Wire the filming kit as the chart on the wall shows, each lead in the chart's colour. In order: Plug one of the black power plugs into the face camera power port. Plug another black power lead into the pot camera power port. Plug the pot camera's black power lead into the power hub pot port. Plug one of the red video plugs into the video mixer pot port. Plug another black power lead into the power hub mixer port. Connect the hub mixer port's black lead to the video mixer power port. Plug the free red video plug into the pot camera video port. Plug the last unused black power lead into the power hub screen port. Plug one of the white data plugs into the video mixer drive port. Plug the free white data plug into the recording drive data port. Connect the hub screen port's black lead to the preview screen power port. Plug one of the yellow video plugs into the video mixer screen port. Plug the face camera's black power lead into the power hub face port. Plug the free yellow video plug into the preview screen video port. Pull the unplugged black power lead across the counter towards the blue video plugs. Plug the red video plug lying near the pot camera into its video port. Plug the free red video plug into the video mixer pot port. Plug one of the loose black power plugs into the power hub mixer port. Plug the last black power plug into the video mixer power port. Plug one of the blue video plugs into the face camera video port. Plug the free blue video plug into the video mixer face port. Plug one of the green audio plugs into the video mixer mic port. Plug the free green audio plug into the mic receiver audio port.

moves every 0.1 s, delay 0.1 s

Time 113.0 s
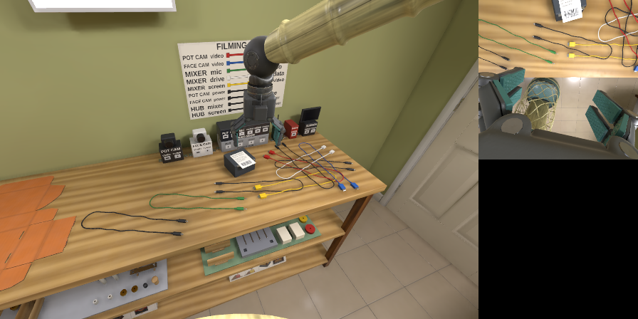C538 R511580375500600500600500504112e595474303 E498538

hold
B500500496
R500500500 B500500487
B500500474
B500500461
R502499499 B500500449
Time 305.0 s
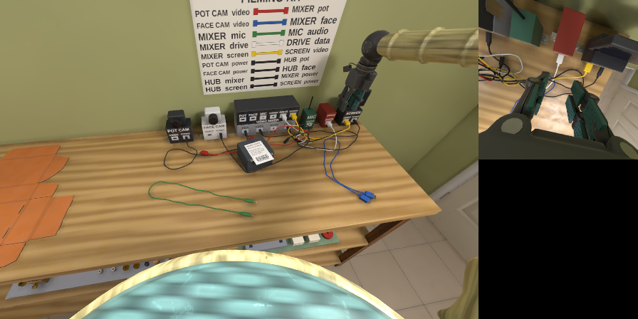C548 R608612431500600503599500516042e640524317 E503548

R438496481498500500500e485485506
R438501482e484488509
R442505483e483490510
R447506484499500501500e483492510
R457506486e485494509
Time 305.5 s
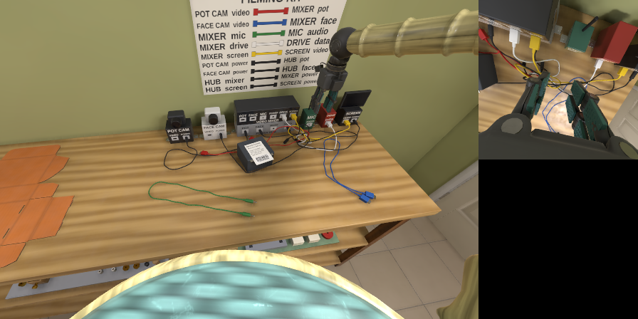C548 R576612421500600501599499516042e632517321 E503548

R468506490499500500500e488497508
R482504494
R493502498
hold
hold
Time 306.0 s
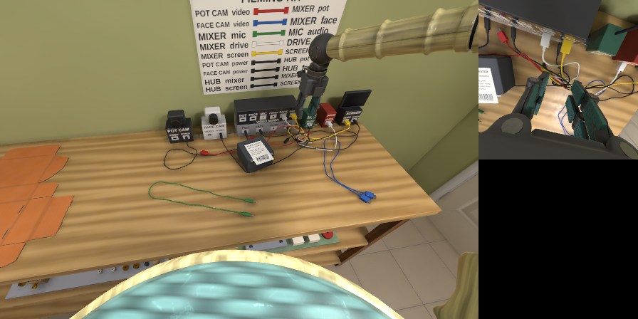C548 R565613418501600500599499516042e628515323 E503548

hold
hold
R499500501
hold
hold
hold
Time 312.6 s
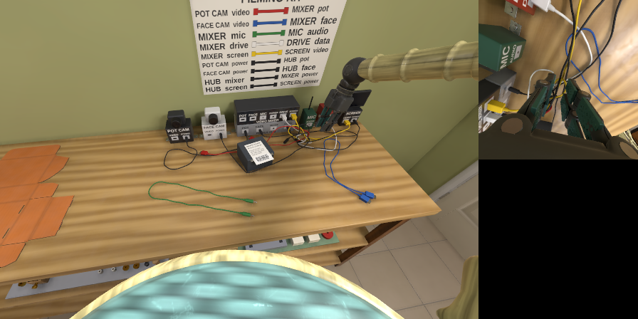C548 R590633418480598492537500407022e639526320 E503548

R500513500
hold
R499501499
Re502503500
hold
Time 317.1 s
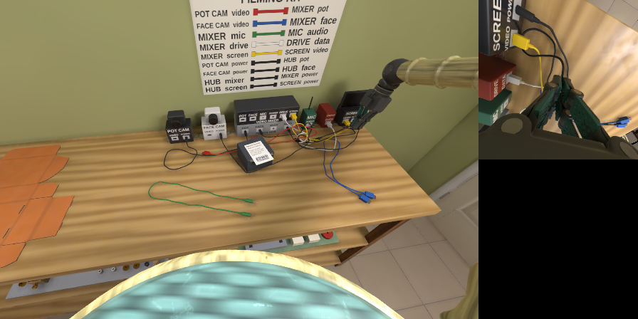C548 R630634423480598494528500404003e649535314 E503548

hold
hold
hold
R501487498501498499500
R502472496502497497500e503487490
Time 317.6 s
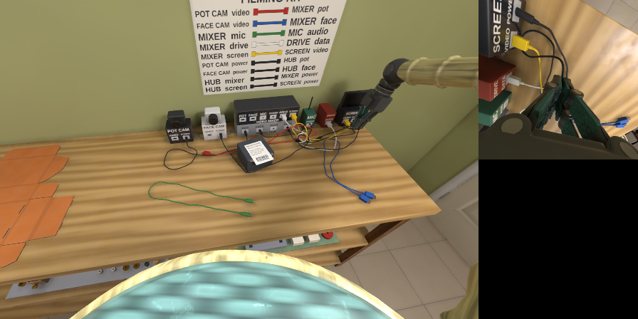C548 R630632422481598494529500404003e649533313 E503548

R502461494502496495500e502482487
R502459492501495495500e500479487
R503462487501493494500e503478482
R504470479502491494500
R506482468502489495500
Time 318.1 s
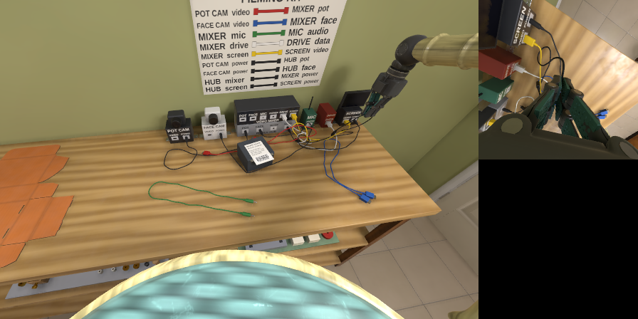C548 R632612416491600497540501408003e652523302 E503548

R506493461502486495500
R505504460502485495500e521500464
R504512464501486496500e521507468
R504525476500489497500e515512483
R504536490500492499500
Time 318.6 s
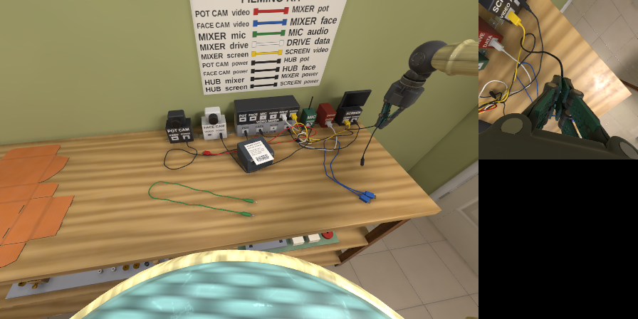C548 R635616398500600500561500421003e662523286 E503548

R505541501500494500500
R507541507500496500500
R510539510e499517516
R512537511e499518516
R513536511e498517516
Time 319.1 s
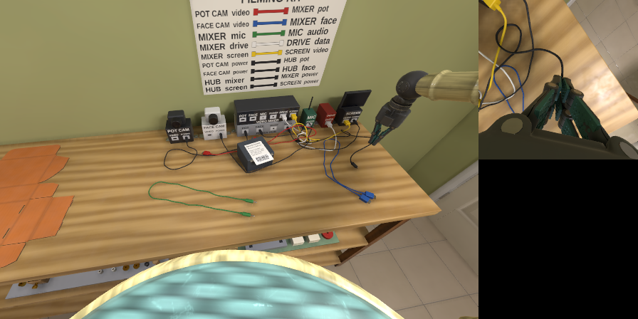C548 R640638401500600499566500425003e662532293 E503548

R512533512e497516515
R509526509
R506517506
R503508503
hold
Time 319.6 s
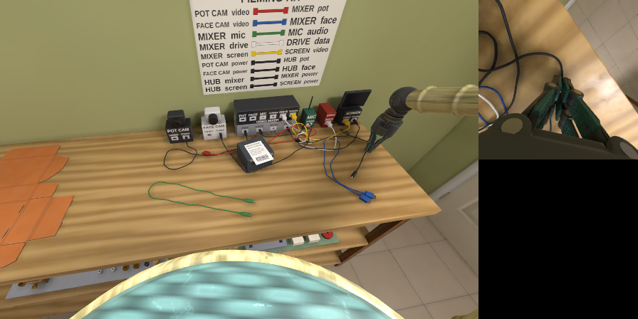C548 R645651405499600500566500425003e660538299 E503548

hold
hold
hold
hold
hold
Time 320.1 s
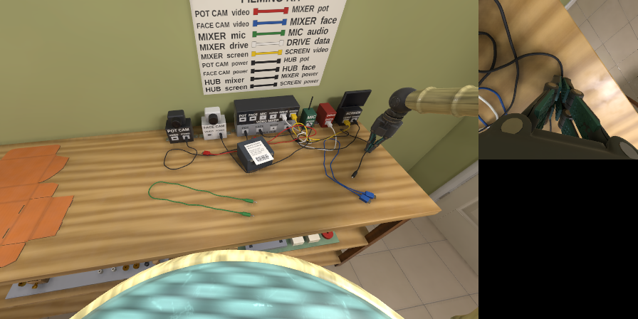C548 R645651405500600500566500425003e661537299 E503548

hold
R499499500500500500521
hold
hold
hold
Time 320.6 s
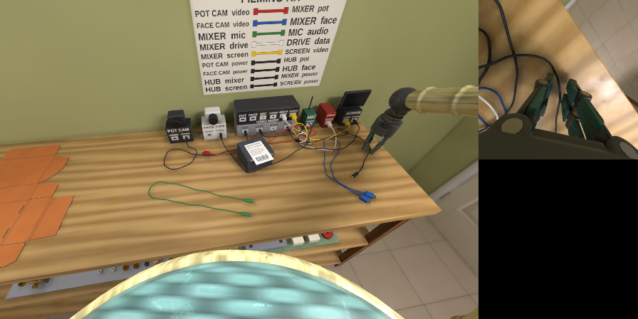C548 R645651405500600500566500425024e661537299 E503548

R500498500
R499489499
R498477499
R496463500e501487490
R494454500500500499500e501484488
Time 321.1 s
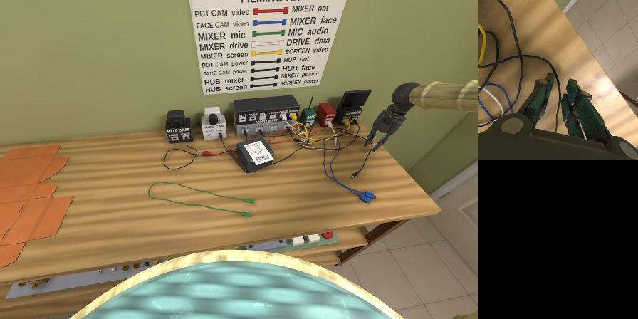C548 R644642405500600500566500425024e661534297 E503548

R484456503501502498500e496481494
R472463508502503497500
R460476512503504495500
R453487515504506494500e477478519
R451493515504506494500e474480523
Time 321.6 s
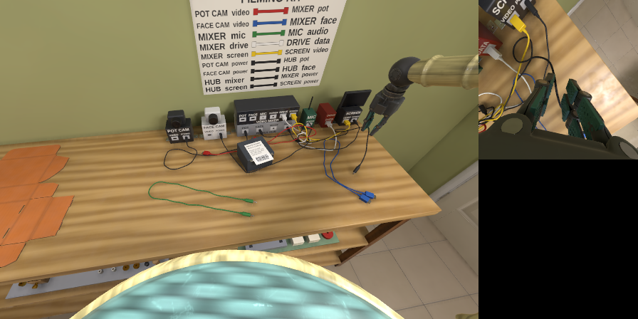C548 R628625410507600505561500421024e654522299 E503548

R452495515504506495500e471480525
R451498514504506495500e468481526
R451502513504505495500e466485528
R458511510503504496500e471492525
R467518506e478499522
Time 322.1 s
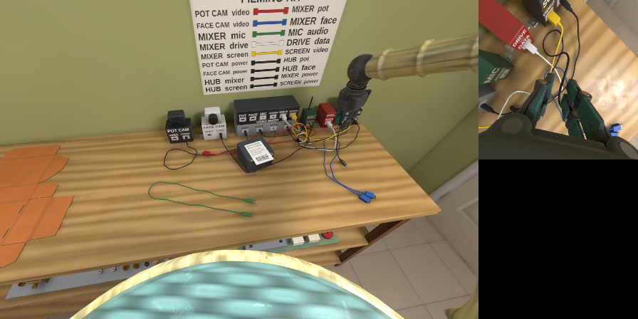C548 R603626417517598510552500415024e637513314 E503548

R478520503e486503516
R486516501501500500500e492504511
R492509500
hold
hold
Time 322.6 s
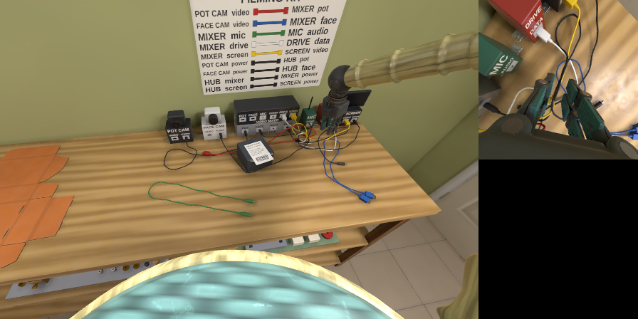C548 R596634418518598511552500415024e632515319 E503548

hold
R501500499
hold
R500502499497500504500
R499505499494500509500
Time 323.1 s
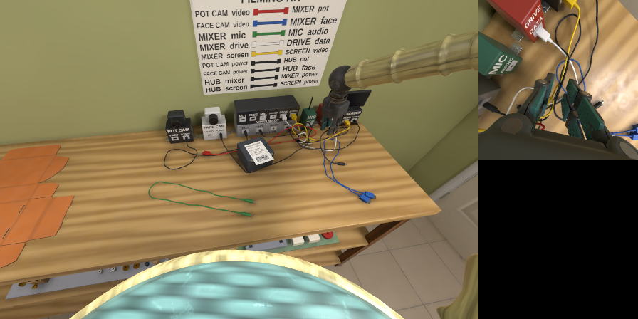C548 R596634418516598510552500415024e634516319 E503548

R500508499493500512500
R500507499493500512500
R499504499495500508500
hold
hold
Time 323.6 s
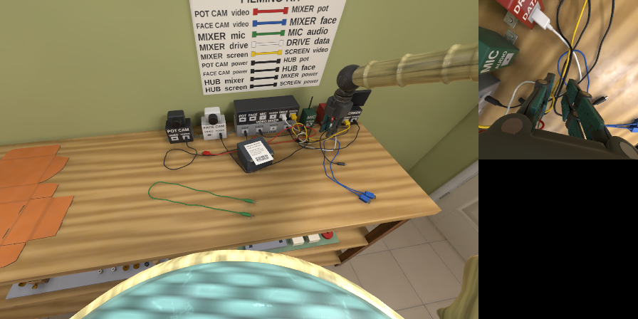C548 R596637417500600500552500415024e639524319 E503548

hold
R500500499500500500476
hold
R499500500
hold
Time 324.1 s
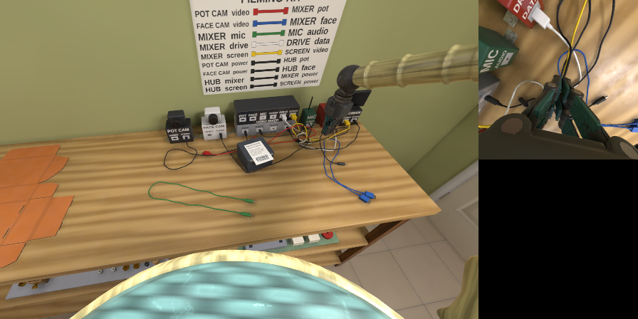C548 R596637417500600500552500415003e639524319 E503548

hold
hold
hold
hold
R504487501501499500500e504498494
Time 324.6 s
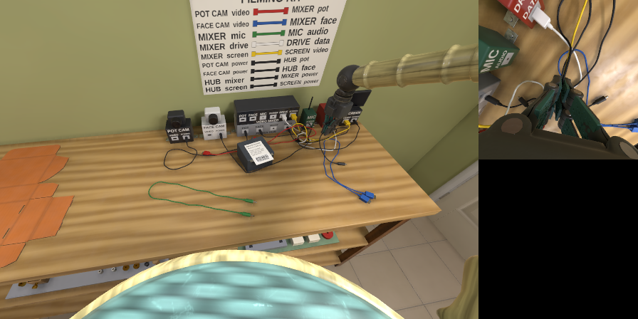C548 R596637417500600500552500415003e639524319 E503548

R510474502501498500500e507494489
R514464502500497500500e508491486
R516461502499496500500e506490487
R516459502499495499500e505489487
R516458502500494499500e505490487
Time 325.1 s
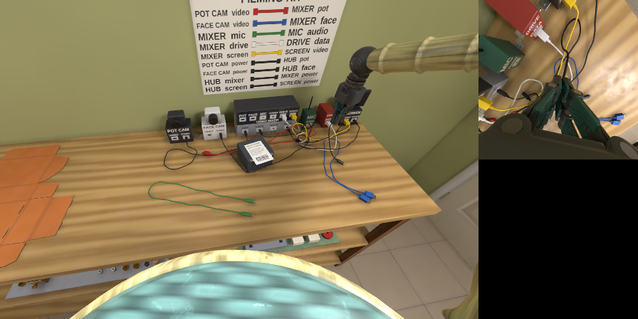C548 R603618419500600500558500418003e643519312 E503548

R515458500500494500500e505490487
R514458499500493500500e504490488
R512457498500492499500e504490488
R511457497499491499500
R511458496499491500500
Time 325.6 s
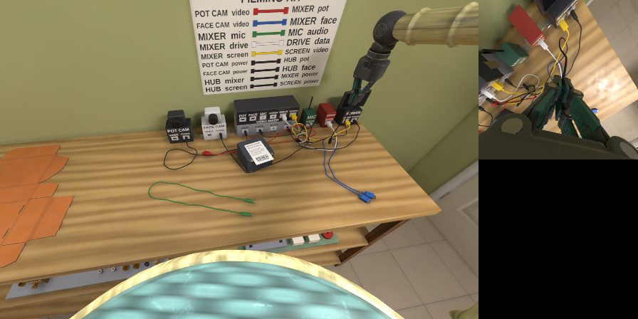C548 R611596418500600500569500427003e645514305 E503548

R511456496500491500500e503491488
R511459496500490500500e502493490
R511461497500491500500e500492492
R507469498500493499500e500493494
R505477498500495499500
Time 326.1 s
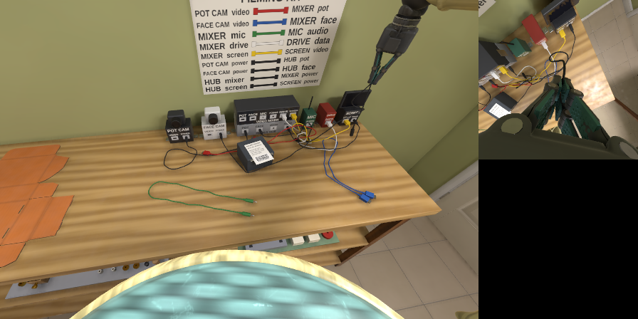C548 R617574416500600501580501440003e646509299 E503548

R502489498
hold
hold
hold
hold
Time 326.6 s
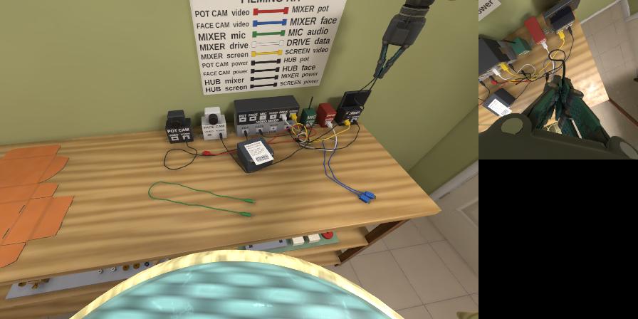C548 R618572416500600500581500441003e646509298 E503548

hold
hold
hold
hold
hold
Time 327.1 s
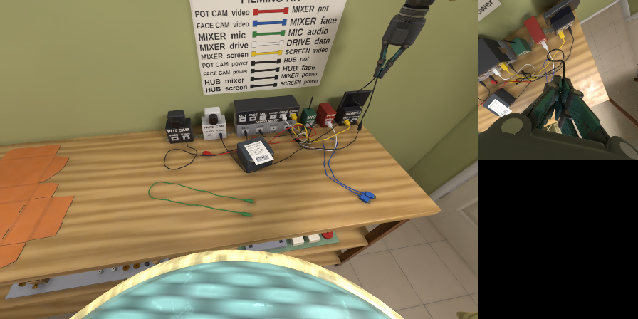C548 R618572416500600500581500441003e646509298 E503548

hold
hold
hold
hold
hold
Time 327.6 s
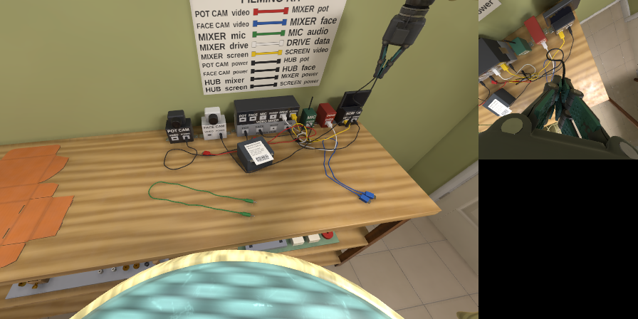C548 R618572416500600500581500441003e646509298 E503548

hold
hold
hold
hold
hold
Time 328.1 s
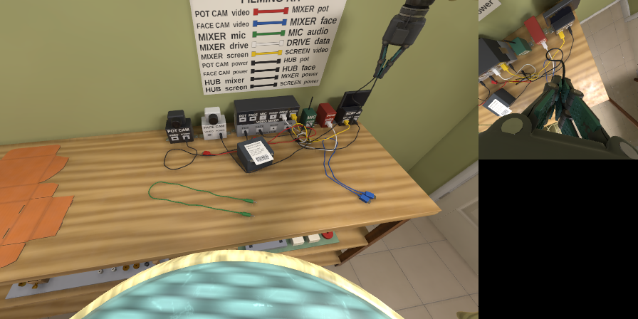C548 R618572416500600500581500441003e646509298 E503548

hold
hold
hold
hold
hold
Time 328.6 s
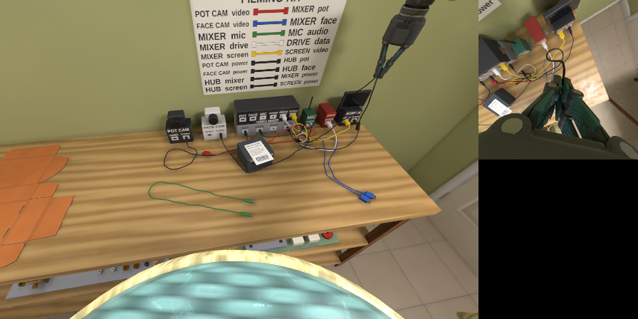C548 R618572416500600500581500441003e646509298 E503548

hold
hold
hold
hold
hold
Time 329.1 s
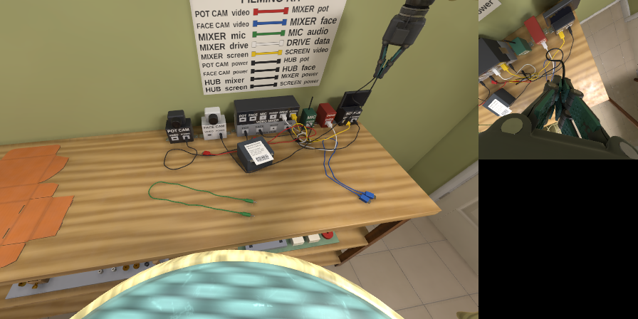C548 R618572416500600500581500441003e646509298 E503548

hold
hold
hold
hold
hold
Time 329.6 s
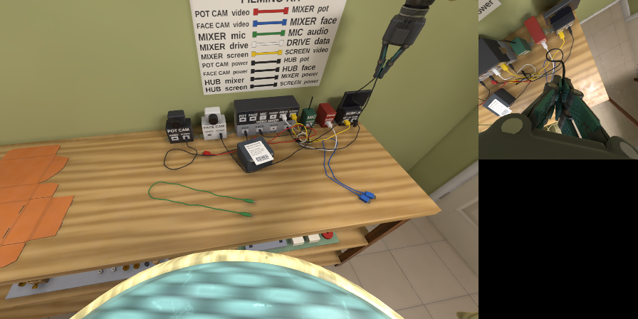C548 R618572416500600500581500441003e646509298 E503548

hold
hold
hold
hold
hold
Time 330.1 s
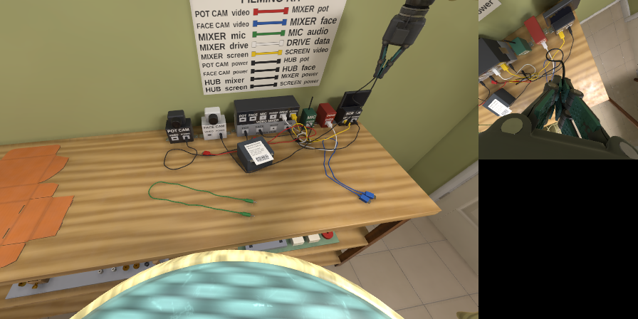C548 R618572416500600500581500441003e646509298 E503548

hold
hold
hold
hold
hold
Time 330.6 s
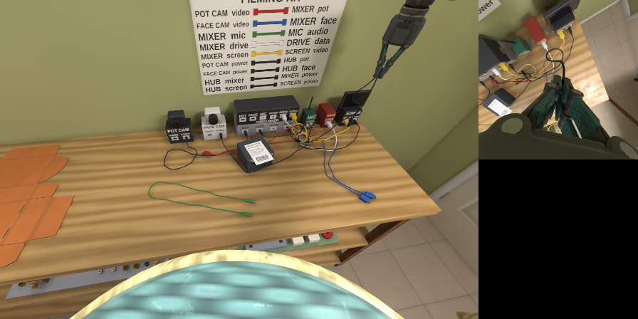C548 R618572416500600500581500441003e646509298 E503548

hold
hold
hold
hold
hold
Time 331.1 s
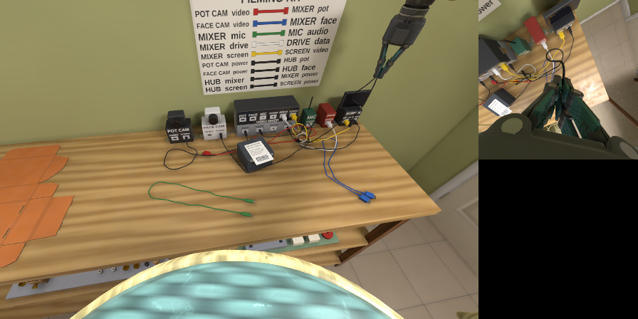C548 R618572416500600500581500441003e646509298 E503548

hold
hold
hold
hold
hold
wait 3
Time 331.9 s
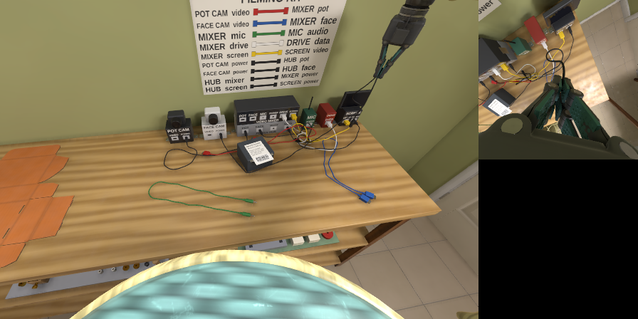C548 R618572416500600500581500441003e646509298 E503548

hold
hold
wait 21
R507503489500493500500
R516507478500486500500
R523510467500482501500
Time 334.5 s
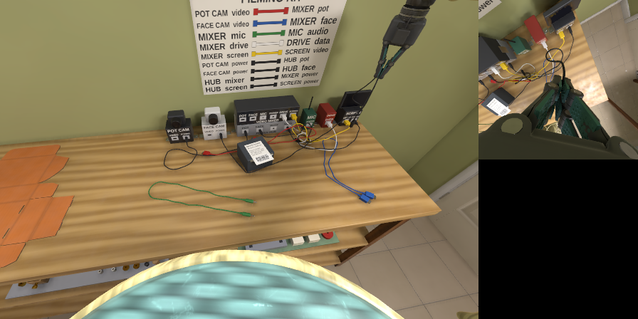C548 R620573413500600500585500447003e651510293 E503548

R525511463499479500500e530519467
R526512462499477500500e531523465
R526512462499477500500e529524464
R528512460499477500500e528526462
R528513460499477500500e526528462
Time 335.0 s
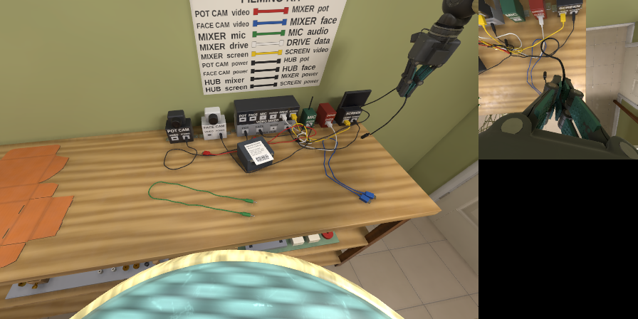C548 R635579393500600501599500485003e667523273 E503548

R527512461499477500500e524531463
R527512462499477499500e523535463
R527512462500477499500
R527513461499477500500
R527513461499477500500
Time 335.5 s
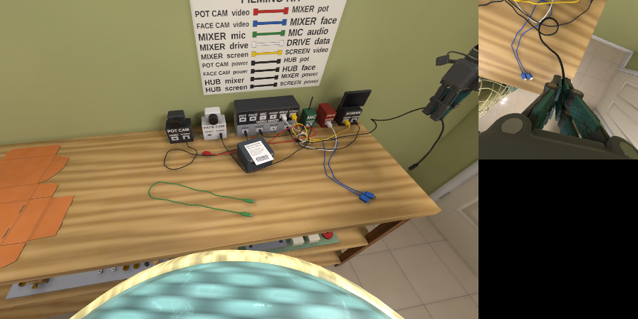C548 R650586372500600501596500529003e680543253 E503548

R527512462499477499500
R527512462499477499500
R527512462499477500500
R526512463499478500500
R523511466499480499500
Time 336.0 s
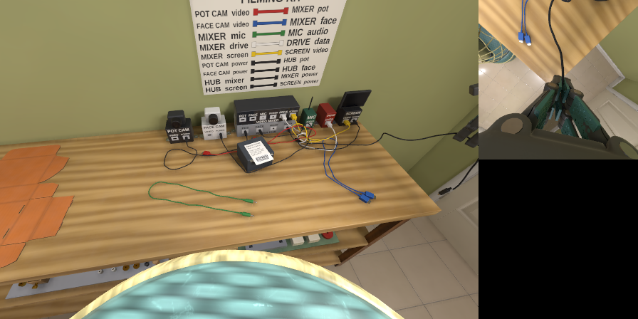C548 R665593351499600501574500567003e685573235 E503548

R518508473499485499500e500528480
R512504481498489499500
R507501487
hold
R496497499500499499500
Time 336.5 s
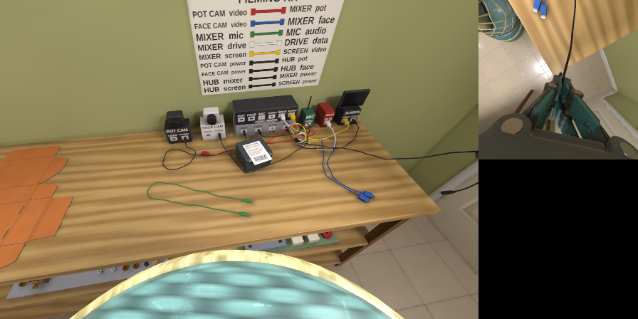C548 R671597340499600500559500581003e681582229 E503548

hold
hold
hold
hold
R496499500
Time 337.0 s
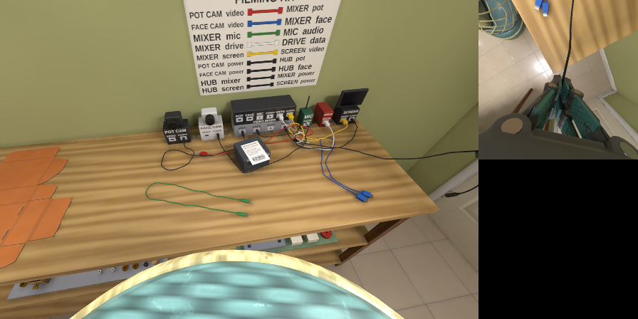C548 R668597341500600500558500581003e679581230 E503548

R495499500
hold
hold
R500501500
hold
